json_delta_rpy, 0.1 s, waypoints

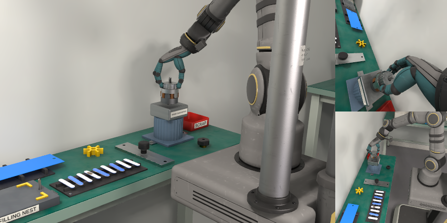R 468 -80 965, 0 1 -100, 84 54 0, 37, tips 13 12 104, 20 59 106, 5 63 106. Base. Camera -483 821 1264, 70 -66 -28, -68 -73 3

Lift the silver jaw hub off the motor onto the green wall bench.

{"arm": {"position": {"x": -0.2, "y": -0.1, "z": -0.1}, "rotation": {"roll": -0.7, "pitch": 0.0, "yaw": 0.0}, "grip": 0.26, "thumb": {"thumb_x": 0.0, "thumb_y": 9.1, "thumb_z": -1.0}, "index": {"index_x": -0.2, "index_y": -2.2, "index_z": -0.3}, "middle": {"middle_x": 0.0, "middle_y": -5.2, "middle_z": -1.0}}, "base": {"forward": -0.2, "left": 0.1, "turn_left": 0.0}}
